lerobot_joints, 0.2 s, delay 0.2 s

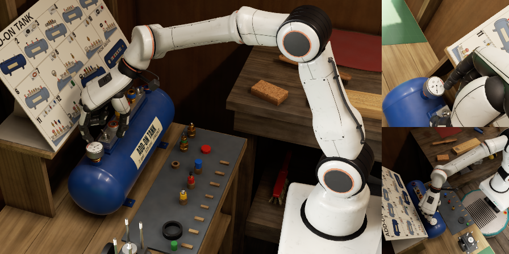R joints 13 18 95 24 51 -79, 694 -40 257, 1 1 -100, 87 50 1, 37, tips 21 28 176, 21 110 178, 9 62 105, -14 57 94, -30 55 85. Torso joints 490. Base. Camera 187 1088 1263, 18 -76 -63, -97 -24 1
{"j1.pos": 13.4, "j2.pos": 17.9, "j3.pos": 95.5, "j4.pos": 24.0, "j5.pos": 50.8, "j6.pos": -79.2, "grip.pos": 27, "thumb_x.pos": 21.4, "thumb_y.pos": 27.7, "thumb_z.pos": 176.4, "index_x.pos": 21.0, "index_y.pos": 110.1, "index_z.pos": 177.9, "middle_x.pos": 9.1, "middle_y.pos": 62.0, "middle_z.pos": 105.4, "ring_x.pos": -13.9, "ring_y.pos": 57.1, "ring_z.pos": 93.7, "little_x.pos": -30.0, "little_y.pos": 55.4, "little_z.pos": 85.1, "t1.pos": 489.7, "forward.pos": 0.0, "left.pos": 0.0, "turn_left.pos": 0.0}

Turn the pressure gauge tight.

{"j1.pos": 14.0, "j2.pos": 14.8, "j3.pos": 100.3, "j4.pos": 23.9, "j5.pos": 49.8, "j6.pos": -79.6, "grip.pos": 28, "thumb_x.pos": 21.3, "thumb_y.pos": 28.3, "thumb_z.pos": 176.5, "index_x.pos": 19.9, "index_y.pos": 110.1, "index_z.pos": 178.5, "middle_x.pos": 8.3, "middle_y.pos": 61.8, "middle_z.pos": 105.0, "ring_x.pos": -13.9, "ring_y.pos": 57.2, "ring_z.pos": 93.9, "little_x.pos": -29.7, "little_y.pos": 55.3, "little_z.pos": 84.5, "t1.pos": 489.3, "forward.pos": -0.1, "left.pos": 0.1, "turn_left.pos": 0.0}
